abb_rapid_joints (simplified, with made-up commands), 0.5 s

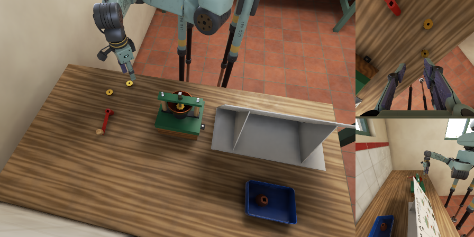R joints 115 88 -70 126 101 -107 -120, 446 -297 119, 0 1 -100, -73 -68 -1, 44. Torso joints 614. Base. Camera 932 11 725, -45 -11 -89, -19 98 -2
MoveAbsJ [115.0,88.3,-70.0,126.4,101.2,-106.7,-120.1], v10, fine, tool0;
g_MoveTo 43.9;
Set_torso [613.6];
Set_base [0.0,0.0,0.0];

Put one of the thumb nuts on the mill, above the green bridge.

MoveAbsJ [119.6,79.0,-76.2,126.0,88.9,-107.5,-138.7], v200, fine, tool0;
Set_base [-0.1,0.0,0.0];
